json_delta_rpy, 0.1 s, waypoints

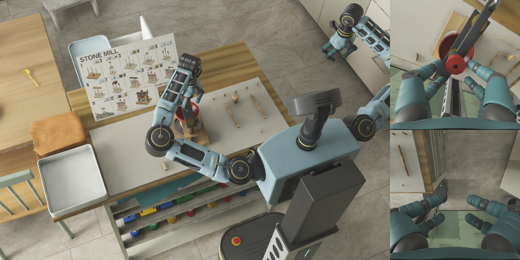R 408 -358 298, 0 0 -100, 1 -100 0, 34, tips 19 -25 109, 19 25 110, -19 25 109, -19 -26 110. L 466 249 226, 0 0 -100, 41 -91 0, 39, tips 18 27 131, 19 -28 131, -19 -27 131, -19 27 131. Base. Camera -533 636 1649, 51 -21 -83, -37 -93 1

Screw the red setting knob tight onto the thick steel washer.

{"right": {"position": {"x": 0.2, "y": -0.3, "z": -0.2}, "rotation": {"roll": 0.2, "pitch": 0.0, "yaw": 0.0}, "thumb": {"thumb_x": 0.0, "thumb_y": -1.4, "thumb_z": 0.4}, "index": {"index_x": 0.0, "index_y": -0.1, "index_z": -0.1}, "middle": {"middle_x": 0.0, "middle_y": -0.3, "middle_z": -0.4}, "ring": {"ring_x": 0.0, "ring_y": -0.2, "ring_z": 0.1}}, "left": {"position": {"x": 8.6, "y": -9.1, "z": 0.5}, "rotation": {"roll": -0.1, "pitch": -0.4, "yaw": 36.5}, "grip": 0.34, "thumb": {"thumb_x": 0.0, "thumb_y": -0.3, "thumb_z": 0.0}, "index": {"index_x": 0.0, "index_y": 0.3, "index_z": 0.0}, "middle": {"middle_x": 0.0, "middle_y": -0.1, "middle_z": 0.1}, "ring": {"ring_x": 0.0, "ring_y": 0.3, "ring_z": 0.1}}, "base": {"forward": 0.0, "left": -0.6, "turn_left": 0.0}}
